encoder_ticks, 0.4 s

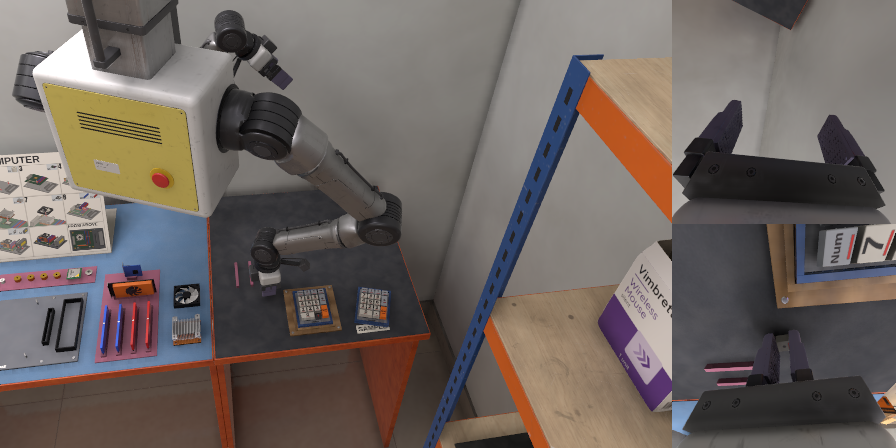R joints 22 42 -102 107 16 -63 -28, 147 -185 23, 0 0 -100, -87 -49 0, 15. L joints 45 -4 -45 115 30 -102 17, 456 -118 517, 42 -53 -74, 78 62 -1, 94. Torso joints 590. Base. Camera -838 -524 1298, 71 12 -70, 23 -97 7
2301,2526,889,3267,2226,1329,1735,15,2561,1997,1536,3356,2391,888,2245,94,590,0,0,2048

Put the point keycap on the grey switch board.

2305,2591,890,3355,2218,1304,1742,11,2561,1997,1535,3355,2391,889,2245,94,590,0,0,2048
